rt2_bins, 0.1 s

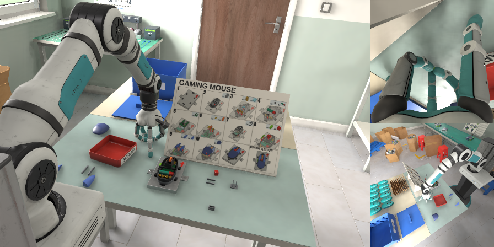R 686 -28 7, 0 0 -100, -6 100 0, 5, tips 0 -9 132, 98 -32 141, 6 8 133, -7 9 133, -101 -33 139. Base. Camera -242 -345 659, 85 16 -50, 22 -97 7

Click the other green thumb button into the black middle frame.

0 128 128 135 128 128 128 255 128 128 128 128 128 128 128 128 128 128 128 128 128 128 128 128 128 128
